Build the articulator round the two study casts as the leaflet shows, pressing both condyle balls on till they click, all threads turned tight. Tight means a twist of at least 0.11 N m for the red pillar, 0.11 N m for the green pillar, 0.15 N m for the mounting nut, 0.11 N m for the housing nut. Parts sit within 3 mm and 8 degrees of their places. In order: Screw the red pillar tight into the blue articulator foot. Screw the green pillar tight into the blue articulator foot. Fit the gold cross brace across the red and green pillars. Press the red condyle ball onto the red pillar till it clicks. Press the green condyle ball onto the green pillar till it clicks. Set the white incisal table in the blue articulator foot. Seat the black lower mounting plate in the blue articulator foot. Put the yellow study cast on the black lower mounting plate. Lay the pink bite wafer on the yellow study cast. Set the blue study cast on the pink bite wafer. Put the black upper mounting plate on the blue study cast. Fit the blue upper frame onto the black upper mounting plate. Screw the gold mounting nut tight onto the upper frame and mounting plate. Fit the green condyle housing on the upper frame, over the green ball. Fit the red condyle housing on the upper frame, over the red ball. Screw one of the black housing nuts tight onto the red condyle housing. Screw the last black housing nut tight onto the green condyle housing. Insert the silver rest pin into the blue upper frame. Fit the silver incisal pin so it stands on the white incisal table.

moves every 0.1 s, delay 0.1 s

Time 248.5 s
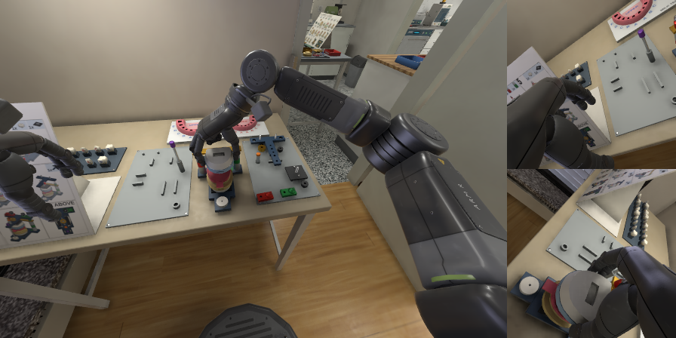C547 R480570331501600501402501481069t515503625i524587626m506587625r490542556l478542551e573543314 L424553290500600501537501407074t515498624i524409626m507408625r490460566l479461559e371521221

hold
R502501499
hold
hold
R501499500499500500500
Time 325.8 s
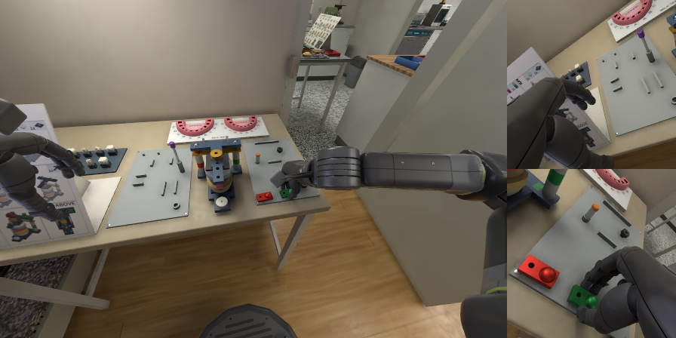C546 R529596326500600500477500597021t515526625i524561626m507562626r490540566l479539559e614543292 L424554291500600501537501407074t515498624i524409626m507408625r490460566l479461559e370521222

Rt502518495i499492497m499493497
Rt502518495i499490497m499491497r500500497l501500497
Rr500500497
Rl500500498
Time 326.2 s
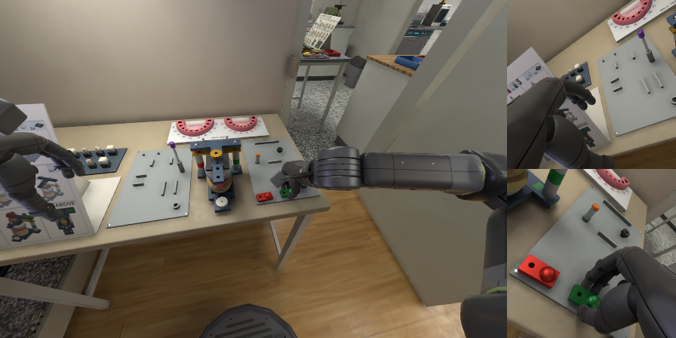C546 R529596326500600500477500597019t515528624i524562626m506562625r490540563l479539556e614543292 L424554291500600501537501407074t515498624i524409626m507408625r490460566l479461559e370521222

Ri498491497m500492497r500500497l500500498
hold
R501495499r500501497l500501498
R501488499
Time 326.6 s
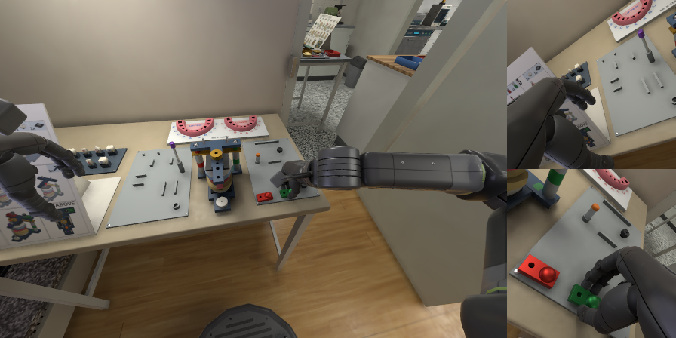C546 R529596326500600500477500597019t515528624i524561626m506562625r490540559l479539554e614543292 L424554291500600501537501407074t515498624i524409626m507408625r490460566l479461559e370521222

R498478500
R495470502r499501498l500501499
R486464506
R476463512
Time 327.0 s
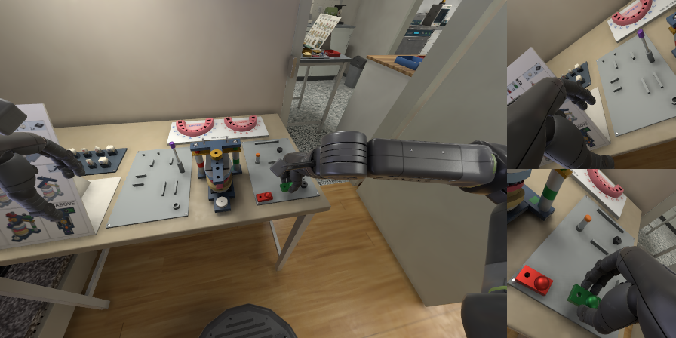C546 R528587327500600500477500597019t515528624i524561626m506562625r490541557l479541552e614541293 L424554291500600501537501407074t515498624i524409626m507408625r490460566l479461559e370521222

R466464516500501500500r500502499l500501499e465477525
R461465519e459477526
R460466520500501500500e458477523
R460467520500501500500
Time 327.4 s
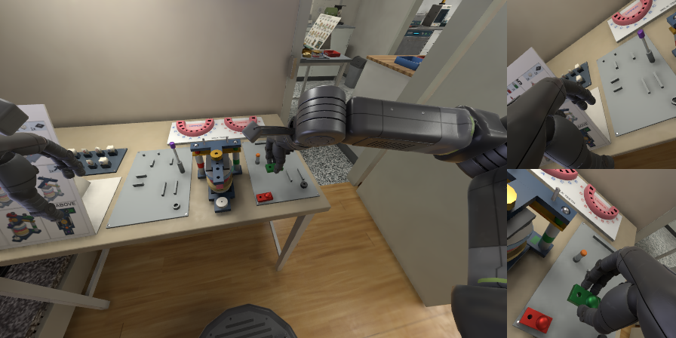C546 R515574334500600500478500598019t515528624i524561626m506562625r490543556l478542551e602533301 L424554291500600501537501407074t515498624i524409626m507408625r490460566l479461559e370521222

R460466519
R461467519501501500500
R464470517501501500500
R467473516
